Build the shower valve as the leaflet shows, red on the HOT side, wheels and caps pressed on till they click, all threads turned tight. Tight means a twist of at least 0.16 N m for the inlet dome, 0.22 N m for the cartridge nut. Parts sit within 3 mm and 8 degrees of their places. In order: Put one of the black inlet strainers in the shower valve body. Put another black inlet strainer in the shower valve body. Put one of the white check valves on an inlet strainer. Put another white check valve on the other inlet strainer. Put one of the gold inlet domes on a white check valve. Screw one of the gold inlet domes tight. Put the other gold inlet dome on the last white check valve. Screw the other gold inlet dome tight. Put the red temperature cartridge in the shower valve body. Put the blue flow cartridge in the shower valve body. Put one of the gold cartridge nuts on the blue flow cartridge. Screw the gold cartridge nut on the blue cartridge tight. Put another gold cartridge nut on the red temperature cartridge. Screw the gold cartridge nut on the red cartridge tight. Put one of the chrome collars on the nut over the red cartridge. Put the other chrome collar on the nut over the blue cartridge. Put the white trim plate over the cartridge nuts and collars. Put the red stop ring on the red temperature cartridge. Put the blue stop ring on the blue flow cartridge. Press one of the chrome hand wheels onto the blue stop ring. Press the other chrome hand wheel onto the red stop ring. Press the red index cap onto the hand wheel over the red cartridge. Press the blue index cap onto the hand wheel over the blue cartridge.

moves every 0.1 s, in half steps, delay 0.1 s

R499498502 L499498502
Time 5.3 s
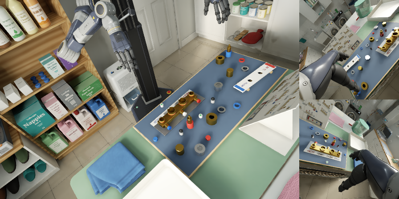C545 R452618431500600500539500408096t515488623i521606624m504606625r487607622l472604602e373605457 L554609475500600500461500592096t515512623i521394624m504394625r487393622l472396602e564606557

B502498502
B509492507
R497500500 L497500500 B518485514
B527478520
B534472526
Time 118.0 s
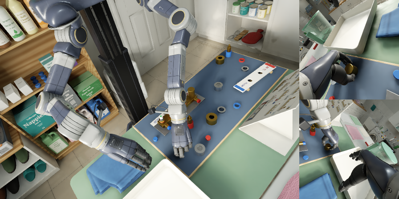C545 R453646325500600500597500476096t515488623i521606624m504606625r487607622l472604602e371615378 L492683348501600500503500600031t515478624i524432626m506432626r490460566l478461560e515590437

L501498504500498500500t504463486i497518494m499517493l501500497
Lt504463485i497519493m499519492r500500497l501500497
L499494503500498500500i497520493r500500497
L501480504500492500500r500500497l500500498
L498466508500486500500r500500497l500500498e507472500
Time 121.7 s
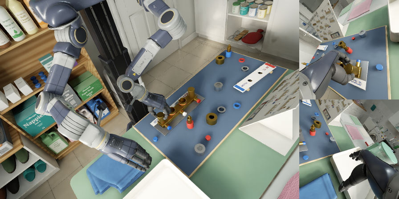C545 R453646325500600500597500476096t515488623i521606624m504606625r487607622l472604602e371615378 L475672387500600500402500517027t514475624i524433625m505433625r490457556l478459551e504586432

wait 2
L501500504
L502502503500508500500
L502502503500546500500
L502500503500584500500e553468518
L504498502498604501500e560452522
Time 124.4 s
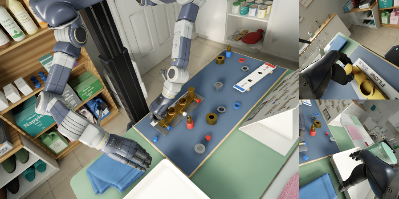C545 R453646326500600500597500476096t515488623i521606624m504606625r487607622l472604602e371615378 L475673387500600500594500534026t513475624i524433625m505433625r490457556l478459551e526569443

L503498501499608498500
L500498500499608498500e406564449
L500498500500594500500t505465486i497520493
L501498502501552502500
L499498503498518501500
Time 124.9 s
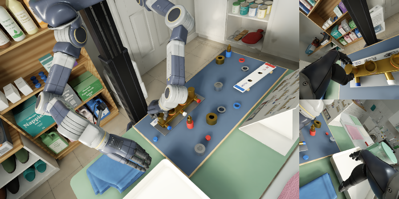C545 R453646325500600500597500476096t515488623i521606624m504606625r487607622l472604602e371615378 L476673387500600500581500442026t512474624i523433625m505432625r490457556l478459551e510586434

hold
hold
Lt504476492i499514496m501513495
Lt501494499i500503499m500503499
L501498502500498500500t500501500i500499500m500499500
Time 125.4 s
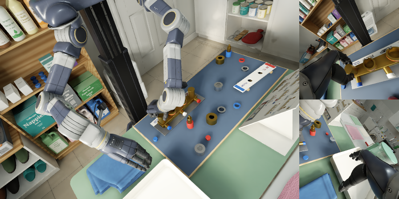C545 R453646326500600500597500476096t515488623i521606624m504606625r487607622l472604602e371615378 L476673387500600500577500436027t513475624i523433625m505432625r490457556l478459551e507587433

L501500502500490500500t500502500i499497500m499498500
L499500503499454498500t500503500i499497500m500497500
L499498503499416498500t500506500i499495500m500496500r500501501l500500501
L499496503498396501500t501507500i500493500m501495500r500502504l500500503e599462554
L501498504498392501500t502504500m501497500l500501503
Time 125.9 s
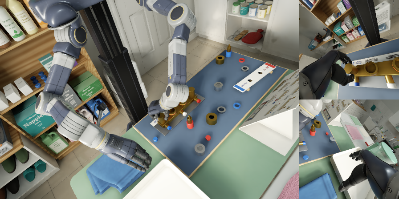C545 R453646325500600500597500476096t515488623i521606624m504606625r487607622l472604602e371615378 L476673387501600500593499464036t513479624i523428626m505428625r490457556l478459551e518584438

L499498506498392501500t502501500i501499500r500501506l501502505
L495496503499392503500m501500500l501501503
L495496503499392503500r500500502l500500503
L495498503498398501500r500500502l500500502
L498498504498430501500r500500502
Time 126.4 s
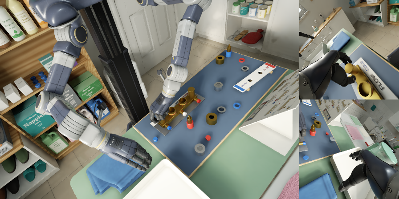C545 R453646326500600500597500476096t515488623i521606624m504606625r487607622l472604602e371615378 L476673387500600501579499561042t514482624i524424626m506425625r490459563l478460557e531569447

L501498502498462501500
L503498501498478501500r500500502l501500501e489492495
L502500503499482498500e500504500
L503500505501480497500l501500501e504504502
L501500509502480499500r500501501
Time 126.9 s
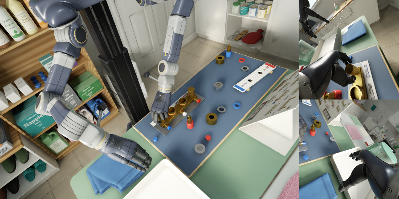C545 R453646325500600500597500476096t515488623i521606624m504606625r487607622l472604602e371615378 L476673387499600499549501587042t515482624i524425626m506425625r490459565l479460559e523560442

L499498506500482500500
L498498501500482500500
L498500501500480500500
L499500503500480500500e502508499
L501498504500480500500
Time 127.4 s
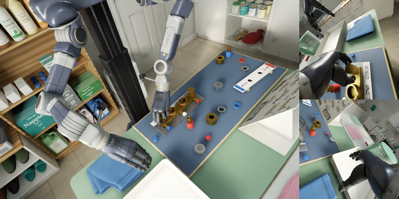C545 R453646326500600500597500476096t515488623i521606624m504606625r487607622l472604602e371615378 L476673387500600500532500595042t515482624i524425626m506425625r490460566l479461559e523561442

L499498503500456500500e503524498
L498500501500424500500e504554495
L499500503500404500500e499580491
L499500503499394498500
L501500504501392497500e446562466
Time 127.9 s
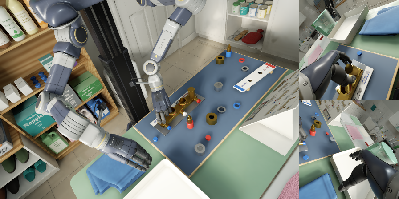C545 R453646326500600500597500476096t515488623i521606624m504606625r487607622l472604602e371615378 L476673387499600500478500598042t515482624i524425626m506425625r490460566l479461559e524572442

L499500503502392499500
L498498501500392500500e431546469
L499498503499394498500
L499498503501422497500
L501500504502464499500
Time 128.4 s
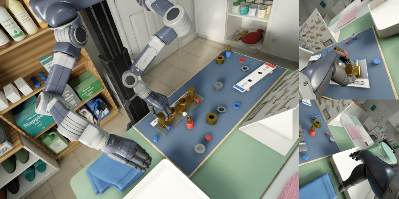C545 R453646325500600500597500476096t515488623i521606624m504606625r487607622l472604602e371615378 L476673387500600500405500533042t515482624i524425626m506425625r490460566l479461559e509586434

hold
hold
Li500501500m500501500
Lt500495501i500506500m500505500
Lm500505500
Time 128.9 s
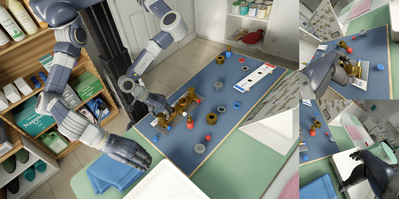C545 R453646326500600500597500476096t515488623i521606624m504606625r487607622l472604602e371615378 L476673387500600501401500517042t515482624i524425626m506425625r490460566l479461559e506589433

Lt500495500i500506500m500505500
L499498503498502501500t500494500i500506500m500505500
Lt500499500i500506500m500505500
L501500502500502500500t501499500i500502500m500501500
L499500503500512500500t502484496i499507498m500506497r500500498l500500499
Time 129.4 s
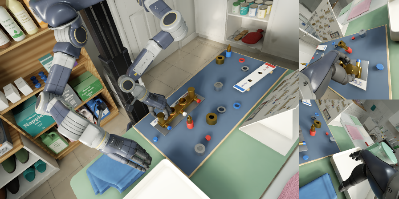C545 R453646326500600500597500476096t515488623i521606624m504606625r487607622l472604602e371615378 L476673387500600500402499518031t515478625i524432626m506432626r490460566l479461559e506589433

L499500503500528500500t503469490i498513496m500512495r500500497l500500497e514486503
L501498502500558500500t504461484i497519493m499517492r500500497
L501498502498588501500t503463485r500500497l501500497e553460518
L501498502498602501500t504462485i497520493m499519493r500500497
R502498503 L502498503500604500500i497520493m500518493r500500497l501499498e562456531
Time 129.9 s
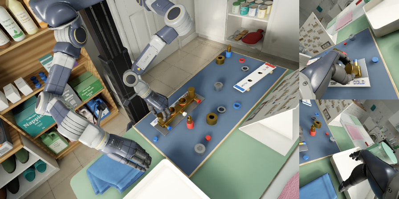C545 R453646326500600500597500476096t515488623i521606624m504606625r487607622l472604602e371615378 L476673387500600501418499557027t515475624i524433625m505433625r490460563l479460556e513583435

L502498503500604500500r500500497l500500498e569468543
L502498503498604501500
L501498504498602501500t503462484r500499497l500500498e545452535
L501498504498596501500
L502498503500568500500
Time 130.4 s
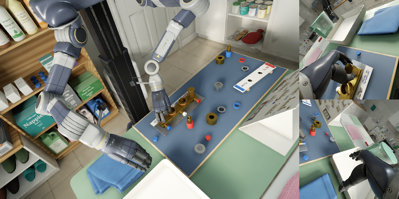C545 R453646325500600500597500476096t515488623i521606624m504606625r487607622l472604602e371615378 L476673387500600500502500600026t516475624i524433626m505434625r490460559l479460553e529573445

L502498503500538500500r500499499l500499499
L502498503500522500500
L502498503498518501500
L502498503500518500500t502463485i497521493r500499499l500499499
L502498503500518500500
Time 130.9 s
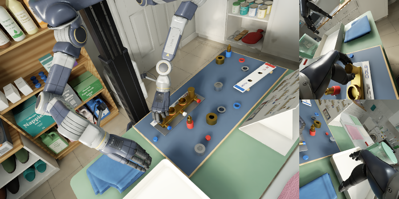C545 R453646325500600501597500476096t515488623i521606624m504606625r487607622l472604602e371615378 L476673387501600500541500591026t516475624i524433626m505433625r490459557l478459552e528565445

L501498502500518500500
L501498502500518500500t502464485i497522492r499499499
L501498502500518500500
L500496500498518501500
L501496502500522500500e496500498
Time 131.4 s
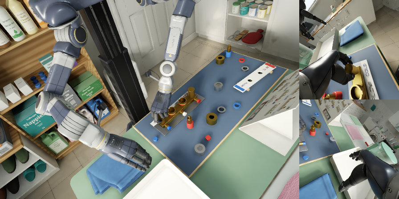C545 R453646326500600500597500476096t515488623i521606624m504606625r487607622l472604602e371615378 L476673387500600500557500582026t514474624i525433626m505433625r490457556l478458551e524561443

L501498502500550500500
L499498503500586500500e514538503
L499496503500602500500e516564502
L499496503500606500500e507586496
Re503500498 L501498502500604500500e481594486
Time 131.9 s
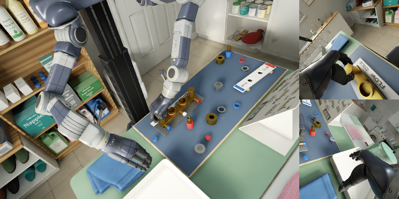C545 R453646325500600500597500476096t515488623i521606624m504606625r487607622l472604602e371615378 L475673387500600500593500537026t513475624i525434625m505433625r490457556l478458551e526568443

L501498502499604498500
L502498503499604498500
L501498502500600500500
L501498502501564502500
L501498502500524500500t506463485
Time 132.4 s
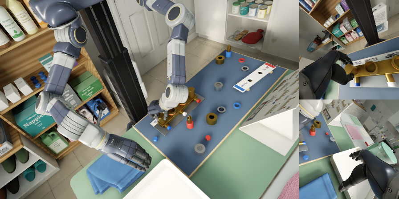C545 R453646325500600500597500476096t515488623i521606624m504606625r487607622l472604602e371615378 L476673387500600500583500444026t512475624i525434625m505433625r490457556l478458551e510585434

hold
hold
Lt505470490i496517495m500516494
Lt502488497i499506498m500506498
Lt500501500i500499500m500499500
L501498502498490501500t500502500i501498500m500498500
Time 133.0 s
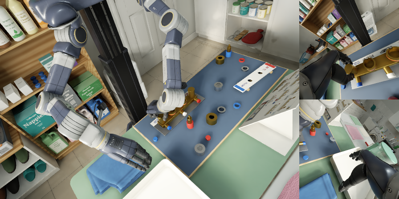C545 R453646326500600500597500476096t515488623i521606624m504606625r487607622l472604602e371615378 L476673387500600500576500436027t512475624i524433626m505433626r490457556l478458551e506587433

L501498502498454501500t500503500i500498500m500498500
L499498503499414498500t500504500i500497500m500497500
L499498503500394500500t501507500i499493499m501492499r500502503l500501501
L499496503498392501500t502505500i499493499m501492499r500502506l501502505
L498496504498392501500t502502500i499496499m501496499r500501505l500502504
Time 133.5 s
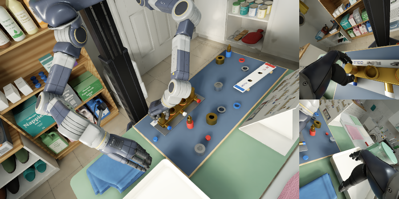C545 R453646325500600500597500476096t515488623i521606624m504606625r487607622l472604602e371615378 L476674387501600500599499484038t512480624i525428626m505427626r490458556l478458551e522581440

L496496505498392501500i499500500m501501500r500500503l501501506
L493498504498390501500t501499500r500500502
L495498503498398501500r500500502l501501504
L498498504498432501500m500501500r500500502l500500502
L501498502498466501500r500500502l500500501
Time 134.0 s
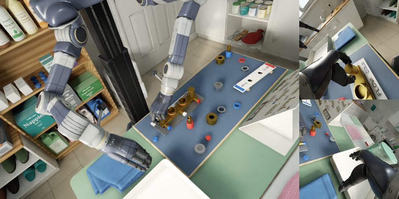C545 R453646326500600500597500476096t515488623i521606624m504606625r487607622l472604602e371615378 L476673387501600501567499574042t515482624i524424625m506424625r490459563l479461558e526563444

L500498500498482501500r500500502
L501498502498486501500r500500502e500502500
L501498504500486500500e511510505
L502500506502484499500
L500500507502484499500
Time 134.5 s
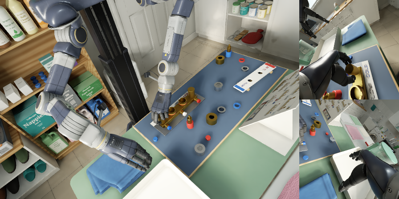C545 R453646326500600500597500476096t515488623i521606624m504606625r487607622l472604602e371615378 L476673387499600499549501587042t515482624i524425625m506424625r490459566l478461559e523560442

L499500506500486500500e507510503
L501500504499486498500
L502500503500486500500
L499498503500486500500
L499498503500486500500
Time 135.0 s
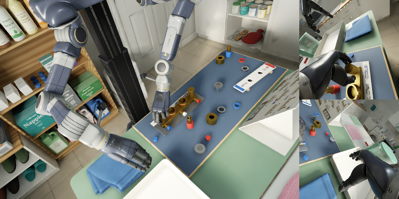C545 R453646326500600500597500476096t515488623i521606624m504606625r487607622l472604602e371615378 L476673387500600500536500593042t515482624i524425625m506424625r490459566l478461559e525562443

L499498503500486500500
L499498503500486500500
L499500503500480500500
L498500501500448500500
L498500501499412498500e500566493
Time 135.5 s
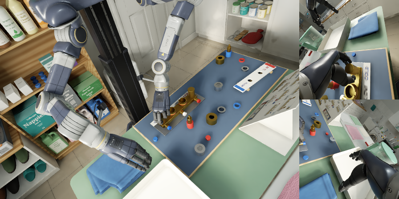C545 R453646326500600500597500476096t515488623i521606624m504606625r487607622l472604602e371615378 L476673387500600501522499598042t515482624i524425625m506424625r490459566l478461559e525563443

Re503504498 L499498503499396498500e494592492
L502500506500392500500
L502500503500392500500e442560467
L499500503502392499500
L498498501501392497500e427546469
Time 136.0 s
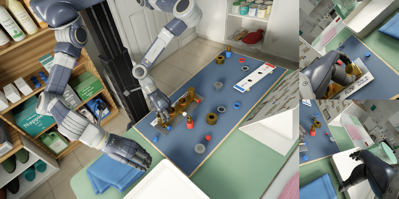C545 R453646326500600500597500476096t515488623i521606624m504606625r487607622l472604602e371616378 L476673387499600500435499576042t515482624i524425625m506424625r490459566l478461559e519582438

L501500504501400497500
L501500504500438500500
L501500504500478500500
hold
hold
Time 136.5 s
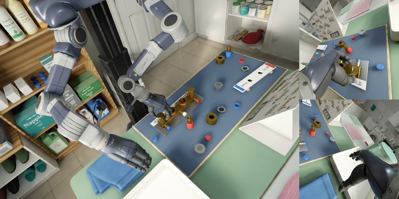C545 R453646325500600500597500476096t515488623i521606624m504606625r487607622l472604602e371616378 L476673387500600500401500517042t515482624i524425625m506424625r490459566l478461559e506591434

Lt500496500i500503500m500504500
Li500504500m500505500
Lt500496500i500504500m500505500
L501498502500502500500t500496500i500504500m500505500
Lt500496500i500504500m500505500
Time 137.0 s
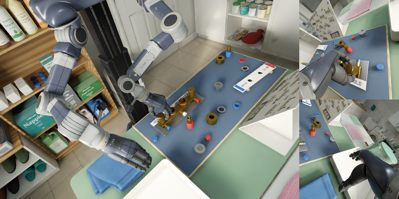C545 R453646325500600500597500476096t515488623i521606624m504606625r487607622l472604602e371615378 L476673387500600500402500517035t515478624i523428625m506429625r490459566l478461559e506591434

L501498502500502500500t500501500i500504500m500505500
L501498502500512500500i500504500m500499500
L499498503500528500500t501493499i500502500m500503499e514484503
L499500503498558501500t502477494i499507498m500509496r500500498l501500498
L499500503498588501500t503465488i498513495m499516493r500500497e557464520
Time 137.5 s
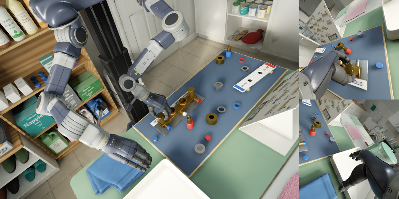C545 R453646325500600500597500476096t515488623i521606624m504606625r487607622l472604602e371615378 L476673387500600501404500528031t515479624i524433625m506432625r490459566l478461559e508589434

L501498504500602500500t502471490i498512496m499514494l501500497e563456526
L502498503500604500500t502469489i498514496m499516494r500500497e564452532
L502498503498604501500t501466487i498516495m500517493r500500497l501500498
L502498503498604501500t501464486i499517495m500518493l500500498
L502498503500604500500r500500497l500500498e546458537
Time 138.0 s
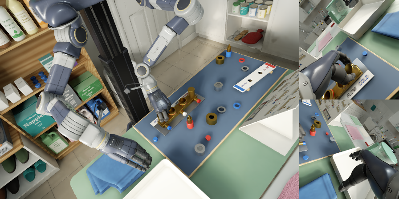C545 R453646326500600500597500476096t515488623i521606624m504606625r487607622l472604602e371615378 L475673387500600501464500593027t517475624i523433625m506433625r490460562l479461556e524578442

L502498503500598500500l500500498e519442518
Re498494497 L502498503498568501500t500465486r500499497l500499498
L502498503498536501500
L502498503500520500500
L504498502500516500500m499519492r500499498l500499498
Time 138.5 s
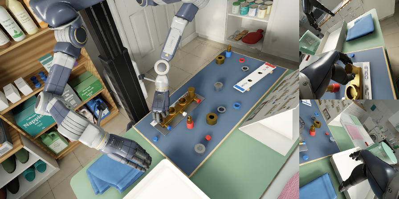C545 R453646325500600500597500476096t515488623i521606624m504606625r487607622l472604602e371615378 L475673387501600500535500594027t516475624i525433625m506432625r490459558l478460553e529567446

L504500502500516500500
L504498502500516500500
L504498502500516500500
L503500501500518500500
L503498501500518500500
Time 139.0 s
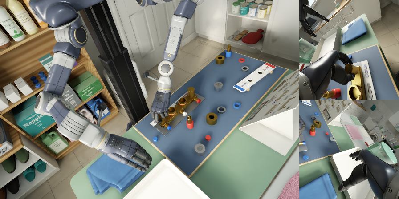C545 R453646325500600500597500476096t515488623i521606624m504606625r487607622l472604602e371615378 L475673387501600500549500587027t516474624i525433625m506432625r490458556l478459551e526563444

L503498501498516501500
L500498500498516501500e491498494
L501498502500528500500e499504498
L501498502500560500500r500499500l500499500e504518499
L500498500500590500500t501467487i497515495m499518492e513546501
